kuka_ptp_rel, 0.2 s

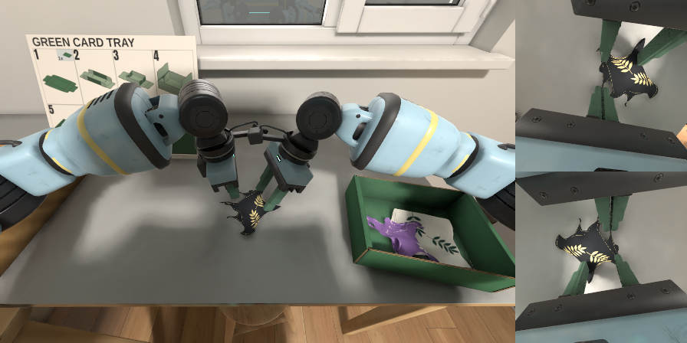R joints 118 27 -80 96 100 -77 -39, 510 -18 796, -13 41 -90, 96 28 -1, 48. L joints 119 25 -77 99 87 -92 -8, 520 54 799, 0 -15 -99, -99 -16 2, 2. Torso joints 251. Base. Head 0 46. Camera 240 0 1152, 70 0 -72, 0 -100 0

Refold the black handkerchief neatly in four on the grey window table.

R: GRIP(48.0)
L: PTP_REL {A1 -0.09, A2 1.29, A3 0.31, A4 1.62, A5 0.05, A6 -0.13, A7 1.19}
L: GRIP(4.4)
